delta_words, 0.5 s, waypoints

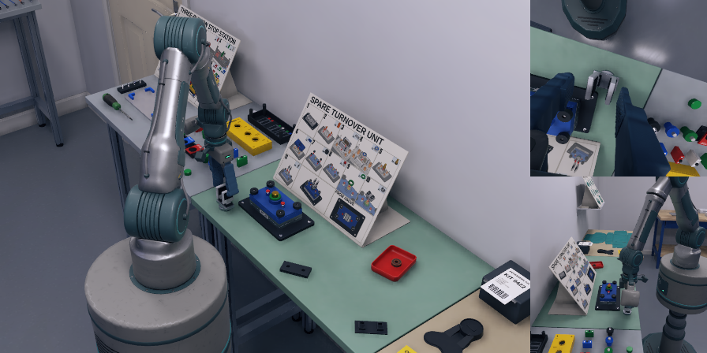R -168 1280 1764, 0 100 -1, -58 1 82, 66. Base. Camera 2218, -1 58 81, 100 2 0

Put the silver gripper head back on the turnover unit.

R right 1 down 62 near 2 tipaway 0 B500500500
